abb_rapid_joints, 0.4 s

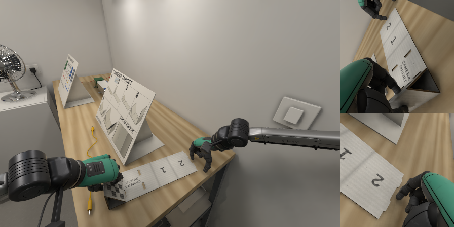R joints 116 70 -124 118 -111 42 -141, 483 -227 17, -8 4 -100, 94 33 -7, 37, tips 15 11 124, 15 83 125, 6 44 74, -10 41 66, -22 39 60. L joints 68 61 -70 130 58 -54 -7, 441 90 45, 33 10 -94, -32 95 -1, 10, tips 15 -30 124, 15 -66 125, 6 -45 62, -11 -43 56, -22 -42 51. Torso joints 230. Base. Camera 152 -22 454, 83 -21 -51, -23 -97 3
T_ROB_R: MoveAbsJ [116.4,70.3,-124.3,118.3,-110.6,42.3,-141.2], vmax, fine, tool0;
T_ROB_R: g_MoveTo 37.2;
T_ROB_R: Set_thumb [15.1,11.0,124.4];
T_ROB_R: Set_index [15.1,82.8,125.5];
T_ROB_R: Set_middle [6.2,43.5,74.0];
T_ROB_R: Set_ring [-9.9,40.7,65.7];
T_ROB_R: Set_little [-21.6,39.3,59.7];
T_ROB_L: MoveAbsJ [67.6,60.6,-70.4,129.8,58.4,-54.4,-7.4], vmax, fine, tool0;
T_ROB_L: g_MoveTo 10.3;
T_ROB_L: Set_thumb [15.0,-30.3,123.6];
T_ROB_L: Set_index [14.9,-66.3,124.8];
T_ROB_L: Set_middle [6.3,-45.0,62.4];
T_ROB_L: Set_ring [-10.6,-42.7,56.0];
T_ROB_L: Set_little [-22.3,-41.8,50.7];
Set_torso [229.5];
Set_base [0.0,0.0,0.0];

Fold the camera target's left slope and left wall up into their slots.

T_ROB_R: MoveAbsJ [115.9,69.1,-123.9,119.0,-112.0,42.8,-138.5], vmax, fine, tool0;
T_ROB_R: g_MoveTo 37.0;
T_ROB_R: Set_thumb [15.1,11.2,124.4];
T_ROB_R: Set_index [14.3,82.6,125.5];
T_ROB_R: Set_middle [6.2,43.6,73.2];
T_ROB_R: Set_little [-21.0,39.4,59.0];
T_ROB_L: MoveAbsJ [67.2,60.4,-71.0,129.1,58.2,-54.2,-7.7], vmax, fine, tool0;
T_ROB_L: g_MoveTo 0.1;
T_ROB_L: Set_thumb [16.2,-47.2,118.6];
T_ROB_L: Set_index [18.1,-48.2,119.7];
T_ROB_L: Set_middle [6.3,-45.6,62.7];
T_ROB_L: Set_ring [-10.8,-42.8,55.7];
T_ROB_L: Set_little [-21.9,-41.9,50.7];
